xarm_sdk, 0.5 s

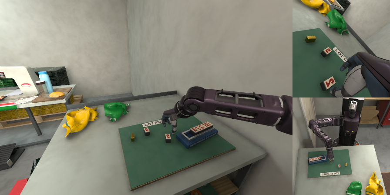R 516 -183 82, 0 0 -100, 95 30 0, 28, tips 12 12 104, 13 67 105, 5 37 62, -8 34 55, -18 33 50. Base. Camera 142 -19 405, 90 -16 -40, -18 -98 0
arm.set_servo_cartesian([515.6, -183.3, 82.2, -180.0, 0.1, 107.7])
arm.set_gripper_position(290)
arm.move_thumb(12.4, 11.7, 104.4)
arm.move_index(12.6, 66.8, 104.9)
arm.move_middle(4.9, 36.9, 62.2)
arm.move_ring(-8.0, 33.9, 55.5)
arm.move_little(-18.2, 32.6, 50.1)
base.move(0.0, 0.0, 0.0)

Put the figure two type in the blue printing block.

arm.set_servo_cartesian([515.6, -182.7, 82.3, -179.8, 0.0, 80.6])
arm.set_gripper_position(293)
arm.move_thumb(12.5, 11.8, 104.4)
arm.move_middle(4.8, 36.9, 61.9)
arm.move_ring(-8.0, 33.9, 55.6)
arm.move_little(-18.1, 32.6, 50.1)
base.move(-0.2, -0.2, 0.0)
